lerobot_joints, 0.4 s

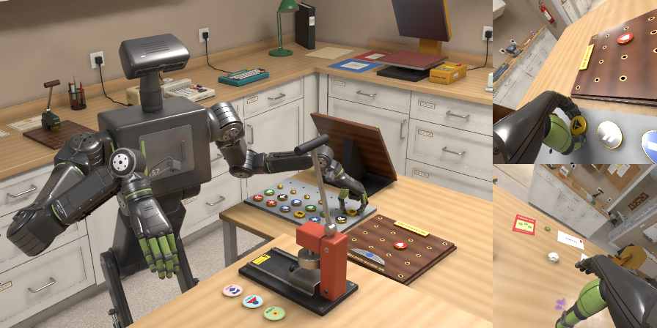R joints 71 43 -45 112 -125 103 -131, 504 -204 1114, 0 0 -100, 100 0 0, 96, tips 15 -12 123, 21 106 124, 4 106 125, -13 107 122, -28 104 102. L joints -35 25 58 108 34 -67 17, 181 634 829, 1 -1 -100, -59 -81 0, 32, tips 15 -21 124, 24 -68 125, 6 -68 125, -10 -40 61, -21 -40 55. Torso joints 451. Base. Camera 1567 -608 1822, -79 47 -40, 52 85 -4
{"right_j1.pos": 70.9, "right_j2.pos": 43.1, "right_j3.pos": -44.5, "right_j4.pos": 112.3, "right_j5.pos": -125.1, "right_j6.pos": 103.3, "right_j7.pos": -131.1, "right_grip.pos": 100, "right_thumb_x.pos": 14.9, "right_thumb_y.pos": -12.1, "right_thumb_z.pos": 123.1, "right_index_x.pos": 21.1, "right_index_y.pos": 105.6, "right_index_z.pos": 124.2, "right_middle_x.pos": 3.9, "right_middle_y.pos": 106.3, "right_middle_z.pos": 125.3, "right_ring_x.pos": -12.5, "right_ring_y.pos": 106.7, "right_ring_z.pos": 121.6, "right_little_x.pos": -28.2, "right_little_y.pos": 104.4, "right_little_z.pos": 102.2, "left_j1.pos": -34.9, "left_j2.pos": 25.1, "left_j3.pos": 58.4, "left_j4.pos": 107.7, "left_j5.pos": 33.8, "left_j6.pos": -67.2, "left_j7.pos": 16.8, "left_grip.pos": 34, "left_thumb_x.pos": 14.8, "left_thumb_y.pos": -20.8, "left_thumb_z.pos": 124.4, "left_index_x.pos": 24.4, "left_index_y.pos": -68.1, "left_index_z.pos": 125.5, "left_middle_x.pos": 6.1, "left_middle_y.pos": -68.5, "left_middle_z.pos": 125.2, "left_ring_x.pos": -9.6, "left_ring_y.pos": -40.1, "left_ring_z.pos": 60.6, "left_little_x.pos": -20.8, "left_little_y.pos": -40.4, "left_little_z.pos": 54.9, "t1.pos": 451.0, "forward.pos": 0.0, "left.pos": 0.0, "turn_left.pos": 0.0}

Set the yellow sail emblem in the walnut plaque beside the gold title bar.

{"right_j1.pos": 70.9, "right_j2.pos": 43.1, "right_j3.pos": -44.6, "right_j4.pos": 112.3, "right_j5.pos": -125.1, "right_j6.pos": 103.3, "right_j7.pos": -131.1, "right_grip.pos": 100, "right_thumb_x.pos": 14.9, "right_thumb_y.pos": -12.0, "right_thumb_z.pos": 123.1, "right_index_x.pos": 21.1, "right_index_y.pos": 105.6, "right_index_z.pos": 124.3, "right_middle_x.pos": 3.9, "right_middle_y.pos": 106.3, "right_middle_z.pos": 125.3, "right_ring_x.pos": -12.6, "right_ring_y.pos": 106.7, "right_ring_z.pos": 121.6, "right_little_x.pos": -28.2, "right_little_y.pos": 104.3, "right_little_z.pos": 102.2, "left_j1.pos": -34.3, "left_j2.pos": 29.1, "left_j3.pos": 60.1, "left_j4.pos": 110.4, "left_j5.pos": 35.0, "left_j6.pos": -73.3, "left_j7.pos": 19.5, "left_grip.pos": 18, "left_thumb_x.pos": 15.9, "left_thumb_y.pos": -37.0, "left_thumb_z.pos": 121.1, "left_index_x.pos": 23.4, "left_index_y.pos": -61.1, "left_index_z.pos": 124.1, "left_middle_x.pos": 6.0, "left_middle_y.pos": -62.5, "left_middle_z.pos": 123.2, "left_ring_x.pos": -9.6, "left_ring_y.pos": -41.1, "left_ring_z.pos": 57.5, "left_little_x.pos": -20.8, "left_little_y.pos": -40.6, "left_little_z.pos": 51.9, "t1.pos": 451.1, "forward.pos": 0.1, "left.pos": 0.1, "turn_left.pos": 0.0}
